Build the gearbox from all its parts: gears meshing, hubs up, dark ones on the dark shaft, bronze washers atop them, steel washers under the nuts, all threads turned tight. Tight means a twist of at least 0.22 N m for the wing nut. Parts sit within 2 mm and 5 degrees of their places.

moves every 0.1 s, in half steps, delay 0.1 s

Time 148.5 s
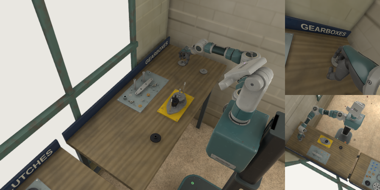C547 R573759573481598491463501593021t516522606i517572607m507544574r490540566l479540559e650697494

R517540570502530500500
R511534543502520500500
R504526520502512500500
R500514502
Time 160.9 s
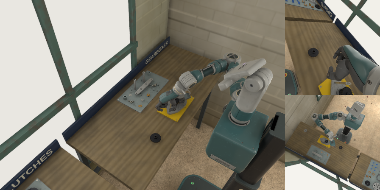C547 R533747442501598483400501496019t517523607i517570608m506544574r490540566l479539559e624705500

R452558409504502501500
R458562421e408556473
R466564436e430550470
R478558456
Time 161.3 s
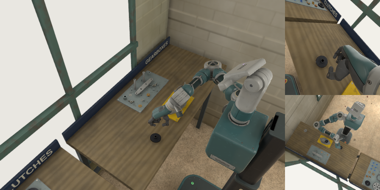C547 R523759425501599485400501497019t517523607i517570608m506544574r490540566l479539559e601717496

R491544477
R499526492
hold
R500502498502500500500
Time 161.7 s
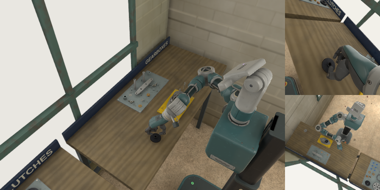C547 R520767420501599485400501497019t517523607i517570608m506544574r490540566l479539559e596723493

R500500498
hold
hold
hold
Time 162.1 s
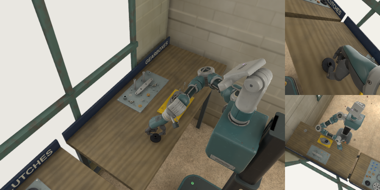C547 R520768420501599486400501497019t517523607i517570608m506544574r490540566l479539559e596724493

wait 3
R500514498
R500528498
R502534498
R500528498
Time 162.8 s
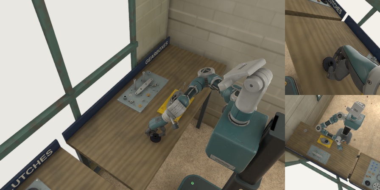C547 R520772420501599486400501497019t517523607i517570608m506544574r490540566l479539559e597725493

R500516498
R500506496
hold
hold
hold
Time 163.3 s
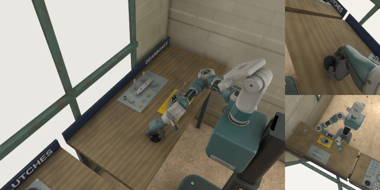C547 R520775420501599486400501497019t517523607i517570608m506544574r490540566l479539559e597727492

Rt501505500i501495500
hold
Ri501495500
Rt500502500i500495500
Rt500502500i500495500
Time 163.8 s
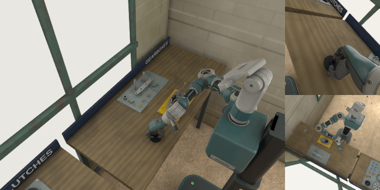C547 R520775419501599486400501497012t518527607i518565608m506544574r490540566l479539559e597727492

Rt500502500i501495500
Rt500503500i500499500
Rt500501499i501497498
Rt500505497i501494496m500500497r500500497l500500498
Rt501508496i502490495
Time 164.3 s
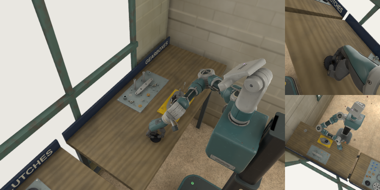C547 R520775420501599486400501497009t518529607i518562608m506543574r490540566l479539559e597727492

Rt501509496m500500497r500500497l501500497
Rt501510496i502489495m500500497r500500497
Rm500500497r500500497l501500498
Rm500500497r500500497l500500498
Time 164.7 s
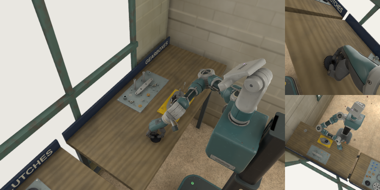C547 R520775420501599486400501497008t518530607i519562608m506544570r490540562l479539556e597727492

Rm500500497r500500497l500500498
hold
R500498498m500500497r500501497l500501498
R500496498
R500488498m500500497l500501498
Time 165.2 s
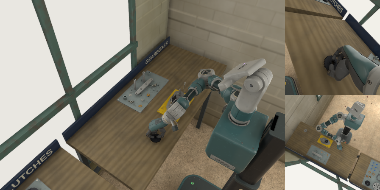C547 R520775420501599486400501497007t518530607i519562608m506544566r491540559l479540554e597727492

R502478498
R502460500m500501498r499501499l500501499
R504444503e500466514
R510424519e509446521
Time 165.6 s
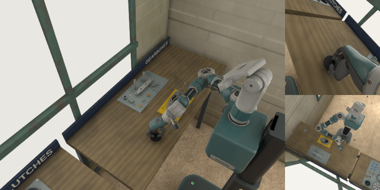C547 R520771420501599486400501497008t517530607i519562608m506544563r490541557l479541552e597725493

R518410534r500502499
R528408551
R536416562
R541426571
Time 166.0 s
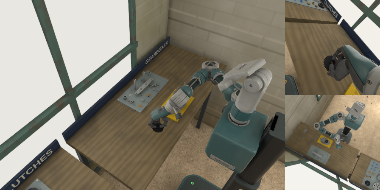C547 R524755426501599486400500497008t517530607i519562608m506545563r490543556l478542551e602714497

R544436577
R547444583500498500500
R547452587
R550460591
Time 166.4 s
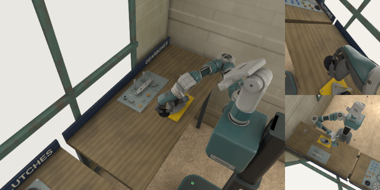C547 R531743440501599486400500497008t517530607i519562608m506545563r490543556l478542551e621704500

R552468590
R552478592
R550490591
R544508581
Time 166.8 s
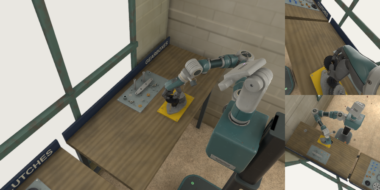C547 R541735458501599486400500497008t517530607i519562608m506545563r490543556l478542551e643698497

R536524564
R523532537t502509495
R510526515
R502514500
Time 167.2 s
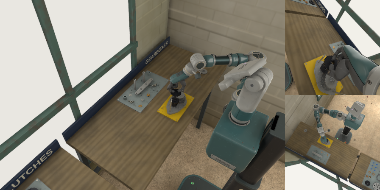C547 R550738474501599486400500497008t517530607i519562608m506545563r490543556l478542551e655695492

hold
hold
hold
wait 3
R500510498
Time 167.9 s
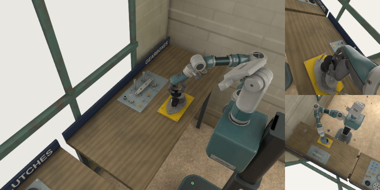C547 R550741475501599486400500497008t519530607i519562608m506545563r490543556l478542551e655695492

R500522498
R500534498
R500536498
R500536496
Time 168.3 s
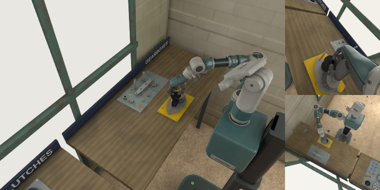C547 R550746475501599486400500497008t519530607i519562608m506545563r490543556l478542551e655696492

R500530496
R500524496
R502518498
R502510498
